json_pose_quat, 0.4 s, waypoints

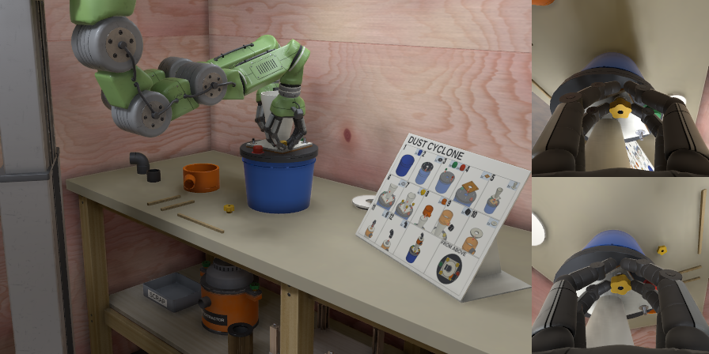R 545 125 207, -4 21 -98, -99 -14 1, 4, tips 18 -12 143, 18 8 141, -18 21 146, -18 -21 146. L 562 313 205, 4 -21 -98, 98 17 0, 3, tips 19 11 143, 18 -8 142, -18 -20 146, -18 21 146. Base. Camera 109 -1577 594, 21 94 -27, 98 -22 0
{"right": {"position": [0.545, 0.125, 0.207], "rotation": [0.066, -0.752, 0.651, 0.082], "gripper": 0.004, "thumb": [0.018, -0.012, 0.143], "index": [0.018, 0.008, 0.141], "middle": [-0.018, 0.021, 0.146], "ring": [-0.018, -0.021, 0.146]}, "left": {"position": [0.562, 0.313, 0.205], "rotation": [0.082, 0.639, 0.762, -0.067], "gripper": 0.003, "thumb": [0.019, 0.011, 0.143], "index": [0.018, -0.008, 0.142], "middle": [-0.018, -0.020, 0.146], "ring": [-0.018, 0.021, 0.146]}, "base": [0.000, 0.000, 0.000]}

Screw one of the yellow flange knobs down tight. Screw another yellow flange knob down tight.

{"right": {"position": [0.533, 0.128, 0.208], "rotation": [0.090, -0.469, 0.877, 0.051], "gripper": 0.000, "thumb": [0.018, -0.011, 0.143], "index": [0.018, 0.005, 0.141], "middle": [-0.018, 0.004, 0.140], "ring": [-0.018, -0.003, 0.139]}, "left": {"position": [0.576, 0.311, 0.205], "rotation": [0.050, 0.882, 0.461, -0.087], "gripper": 0.000, "thumb": [0.019, 0.015, 0.144], "index": [0.018, -0.010, 0.143], "middle": [-0.018, -0.009, 0.142], "ring": [-0.018, 0.010, 0.142]}}
